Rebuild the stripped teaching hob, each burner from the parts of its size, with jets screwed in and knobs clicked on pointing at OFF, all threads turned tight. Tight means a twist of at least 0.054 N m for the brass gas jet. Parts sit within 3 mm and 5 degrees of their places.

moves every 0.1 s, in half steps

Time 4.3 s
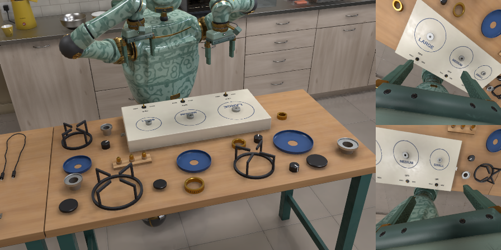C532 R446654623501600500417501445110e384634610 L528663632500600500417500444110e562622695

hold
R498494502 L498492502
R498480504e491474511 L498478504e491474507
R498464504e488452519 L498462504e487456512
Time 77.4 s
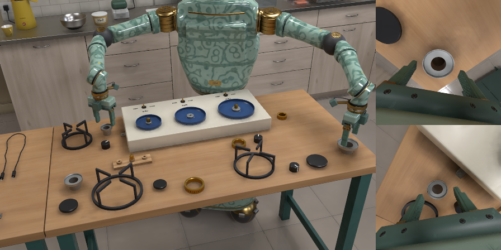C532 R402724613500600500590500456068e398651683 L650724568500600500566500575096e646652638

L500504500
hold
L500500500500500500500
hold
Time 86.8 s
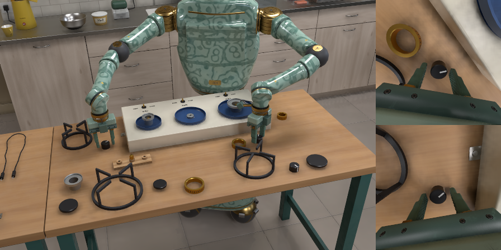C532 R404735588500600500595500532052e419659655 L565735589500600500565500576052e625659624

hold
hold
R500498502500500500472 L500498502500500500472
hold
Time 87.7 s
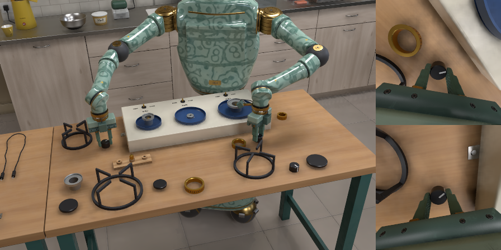C532 R404733588500600500596500528034e419658656 L565733589500600500565500576035e625658624

R503452506500528500500 L500434502
R505452509500534500500 L500418502
R507452511500538500500 L500412502
R512454515500538500500 L500410500
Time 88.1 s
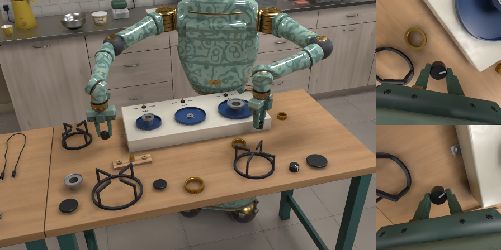C532 R406723590500600500600500503034e414653660 L565716589500600500565500576035e628650623

R515458522500538500500 L500424502
R517462526500538500500 L500442502
R521466530502538500500 L500468502
R524470532502538500500
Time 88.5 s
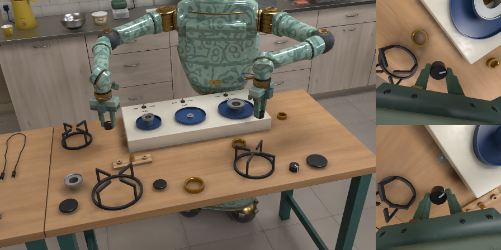C532 R410715595500600500597500475034e408648666 L565705590500600500565500576035e628643623

R524476534500538500500 L502498500
R526480537500538498500
R529484539500538498500
R529488539502538500500
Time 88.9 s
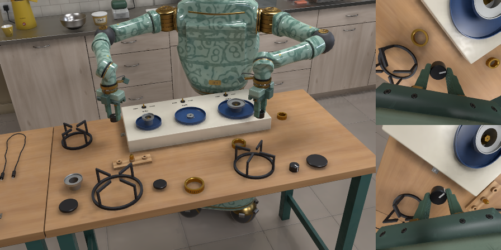C532 R416711603500600499586500448034e403647673 L565705589500600500565500576035e628643623

R529492539502538500500 L500500500
R529494539502536500500
R529496539500536500500
R529496539500538500500
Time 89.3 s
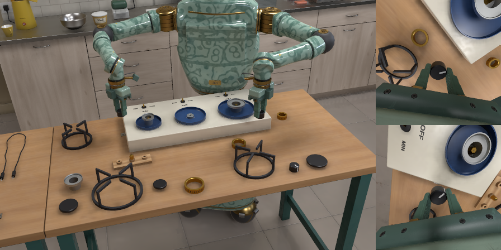C532 R422710611499600499568500427034e400647679 L565705589500600500565500576035e628643623

R529498541500538498500
R529500541502538498500
R529500541502538500500
R529498539500538500500
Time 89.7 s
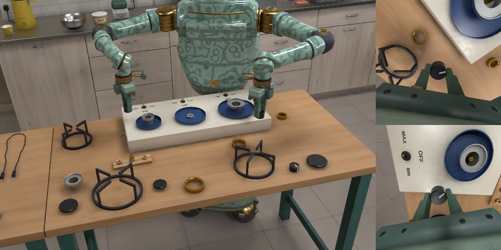C532 R428710620500600500545500410034e397648684 L565705589500600500565500576035e628643623

R531500539500538500500
R529500539500538500500
R529500539500536500500
R529500539502536500500
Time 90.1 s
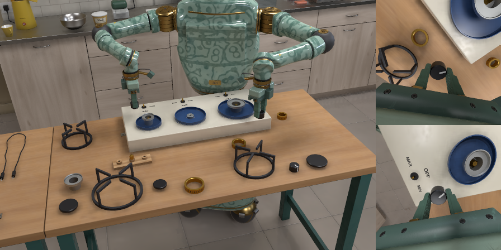C532 R434710628500600499518500402034e396649688 L565705589500600500565500576035e628643623

R529502541502538500500
R529502539500538498500
R529502539500538498500
R529506539500538500500
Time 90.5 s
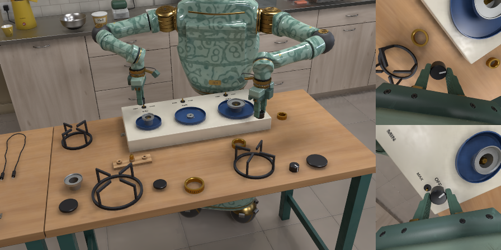C532 R441711636500600500490500401034e395651692 L565705589500600500565500576035e628643623

R528510537500538500500
R524512534502534500500
R514508521502520500500
R505502507500508500500
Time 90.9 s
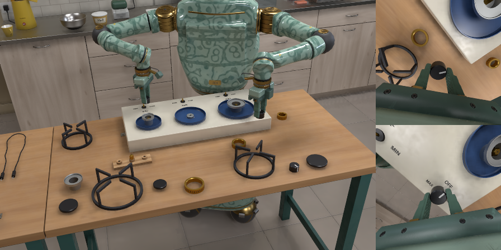C532 R445713642500600500470500405034e395652693 L565705589500600500565500576035e628643623

hold
hold
R490500503
R481504506
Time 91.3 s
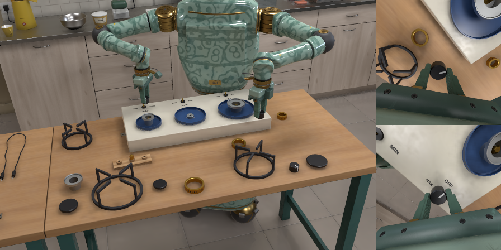C532 R443713642500600500470500405034e395652694 L565705589500600500565500576035e628643623

R483510508
R489514505
R494518503
R500518500
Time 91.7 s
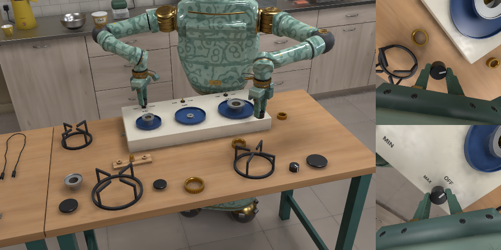C532 R441717643500600500470500405034e394653697 L565705589500600500565500576035e628643623

R500516500
R500516500
R500518502500500498500
R500518502
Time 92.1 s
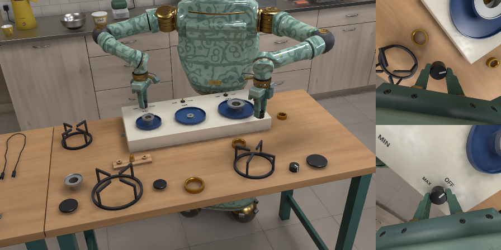C532 R441719643501600499470500405034e394654697 L565705590500600500565500576035e628643623

R500522502
R500528500
R500528500
R500524500
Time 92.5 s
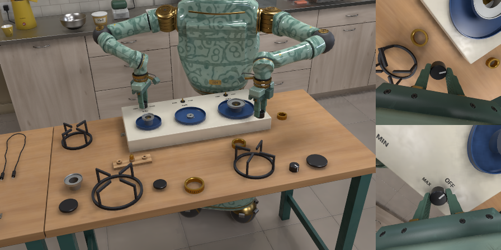C532 R441720643500600500470500405035e394654697 L565705590500600500565500576035e628643623

R500514500
R500506500
R500502500
R500498500
R500496500
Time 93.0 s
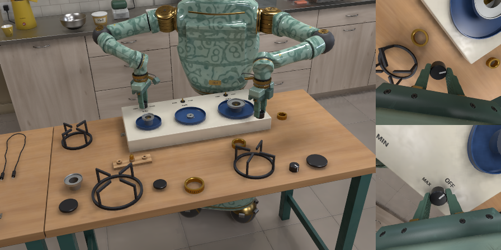C532 R441720643501600500470500405034e394654697 L565705589500600500565500576035e628643623

hold
hold
R500498500500500500500
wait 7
R500500500500500500514
hold
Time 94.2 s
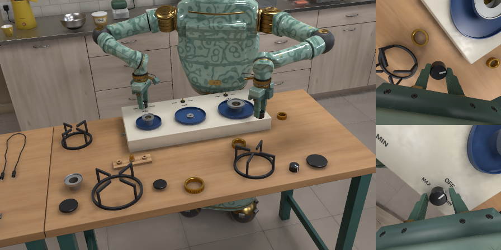C532 R441720643501600499470500405048e394654697 L565705589500600500565500576035e628643623

hold
hold
R500494502
R500472502
R500452502
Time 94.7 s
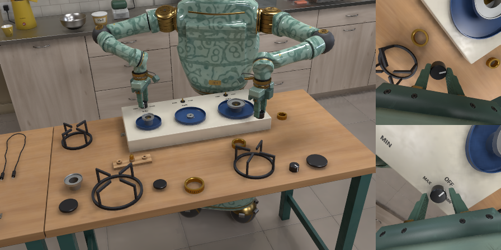C532 R441716643501600499470500405048e394653697 L565705589500600500565500576035e628643623

R500442500502500502500
R500446500
R500468500
hold
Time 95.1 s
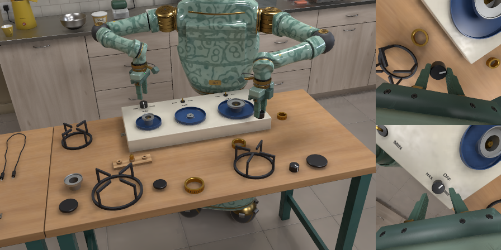C532 R441708643500600500470500405048e394650697 L565705589500600500565500576035e628643623

hold
hold
B500499502
B499498507
B498495514
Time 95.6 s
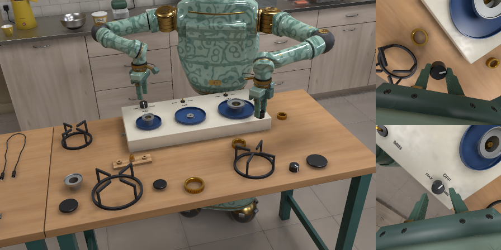C532 R441708642500600501471501404048e394650696 L566705590500600500565500576035e629643624

R500498502 B498492522
B497490529
B496488536
B495485542
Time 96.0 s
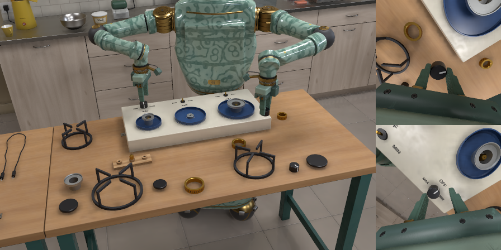C532 R444708637500600501479501402048e392650687 L572705595500600500558499581035e632643635

B495483548
B495481554
B494479560
B494477565
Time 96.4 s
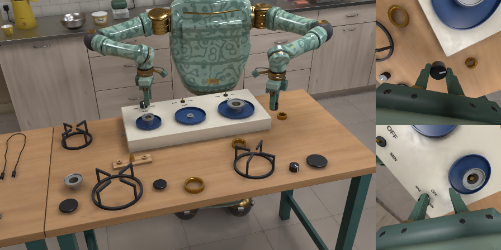C532 R450708627500600501495501400048e391650668 L583705606500600500544500590035e636643655

B494476569
B493475573
B493474576
B493472580
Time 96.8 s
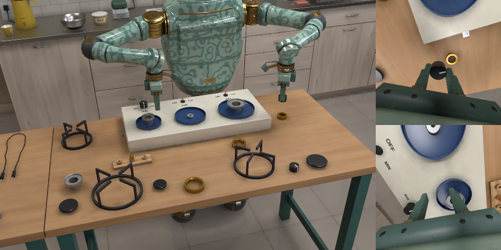C532 R461708616500600501516501401048e394650643 L596705625500600500524500597035e637643684

B492471581
B492470584
B492470585
B493470586
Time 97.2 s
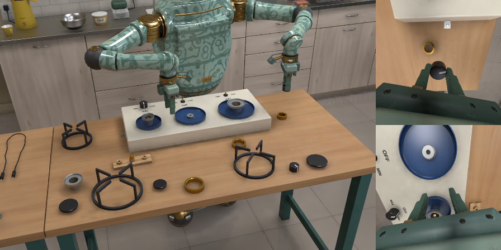C532 R476707606500600500540501409048e405650616 L604705648500600500499500600035e629643716

B493470584
B492470584
B492471583
B493472580
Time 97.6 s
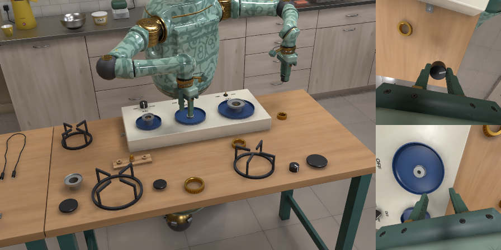C532 R493708601499600500562501421048e422650592 L607705673500600500474500597035e614643745

B493473578
B493474573
B493476569
B494477566
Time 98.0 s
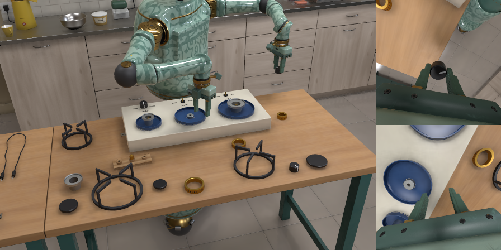C532 R509708599499600500578501437048e441650575 L604705696500600500453500588035e595643767

B494479561
B494481555
B495483549
B496484543
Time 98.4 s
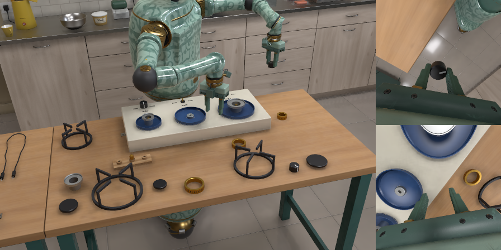C532 R521708601499600500587501451048e459650565 L598705712500600500439500579035e577643781

B496487537
B497489531
B498492523
B498495516
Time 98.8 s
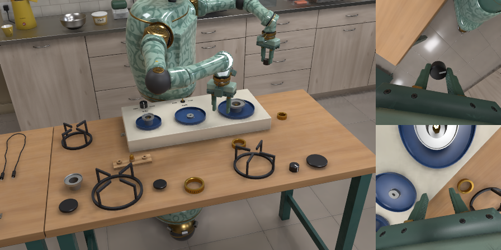C532 R528708602499600500592501460048e469650561 L594705720500600500431500573035e567643787

B499497509
hold
hold
hold
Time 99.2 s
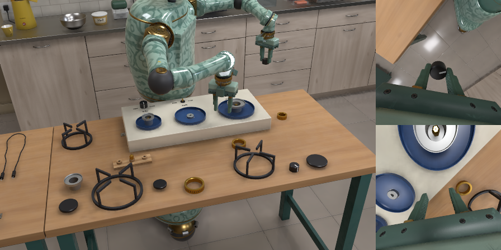C532 R529708603499600500592501462048e471650560 L593705721500600500430500572035e565643788

hold
R490498479500490500500 L486498485500486500500
R483500456500480500500 L473500471500470500500
R475500436500472500500 L466498464500464500500
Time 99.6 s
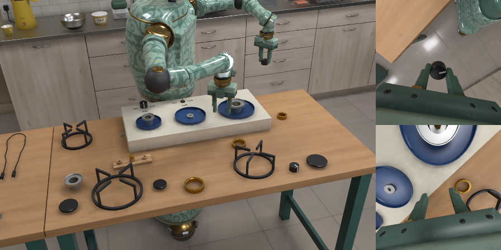C532 R527708598499600500595501468048e466649560 L590705719500600500423500564035e566642786

R470500429500468500500 L466498464500464500500
R470498427500466500500 L466498466500462500500
R471498425500464500540 L466500466500462500500
R471500423500464500500 L465500462500462500500
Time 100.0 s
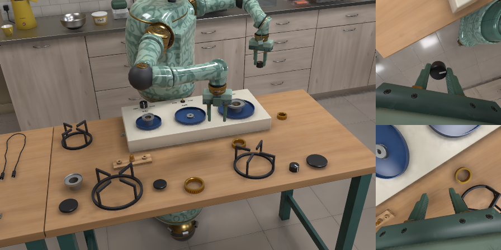C532 R521707582499600500600501493057e453644560 L583705711500600500408500540035e568640781

R469500423500464500500 L465500462500464502500
R469500423500464500500 L466498464498462502500
R471500425500464500500 L466498466498462500500
R471498425500464500500 L466498466500462500500
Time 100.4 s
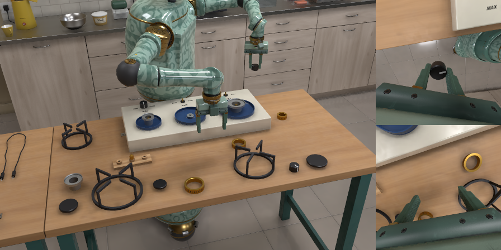C532 R514708565499600500598501520088e444641562 L576705703500600500401500512035e570637774

R471498425500466498500 L466500464500464500500
R469500423500466498500 L466500464500462500500
R469500425498464500500 L466498464500462500500
R471502425498464500500 L466498464500462500500
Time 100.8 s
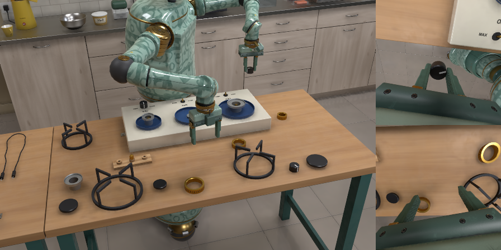C532 R508708549500600500589500545088e438639563 L569705695500600500401500484035e571634765

R471504425500464500500 L466498464498464500500
R471510425500464500500 L466500466498464502500
R472518427500464500500 L466500464500462502500
R472528433500466498500 L468500463500462500500
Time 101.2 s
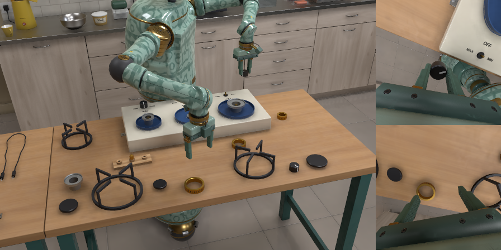C532 R502710533500600501574500567088e439638563 L561705687500600500410500457035e571630756

R475540436498466498500 L466500464500464500500
R480554448498464500500 L466500466500464500500
R486564461498464500500 L466500466500462500500
R491562477500468500500 L466502464498462500500
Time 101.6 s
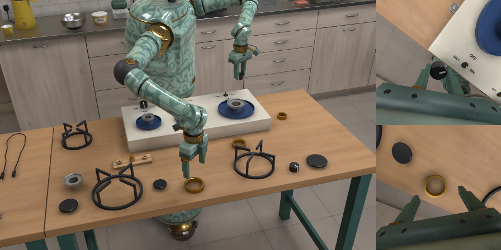C532 R497721521500600500554500584088e443641562 L554706679500600500425500434035e570627745

R495554491500476500500 L468504465500462500500
R498532498498486500500 L468506465500462500500
L466508466500464500500
L466512466498464500500
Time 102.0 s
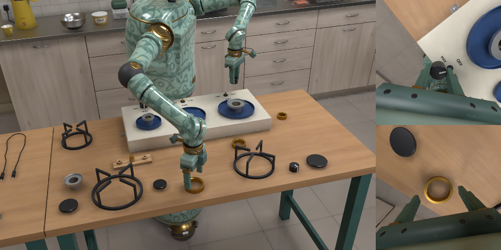C532 R496729519499600500544500590088e446644561 L547707671500600501446501416035e568624734

L468516467498462500500
L475524473500462500500
L482530480500466500500
L489520489500480500500
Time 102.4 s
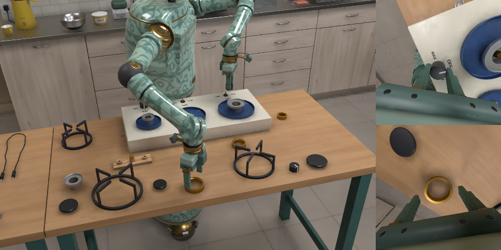C532 R496729519499600500544501590088e445644561 L542713665500600501472501404035e565625725

L496506496498494500500
hold
hold
R500518500502500498500 L491500505
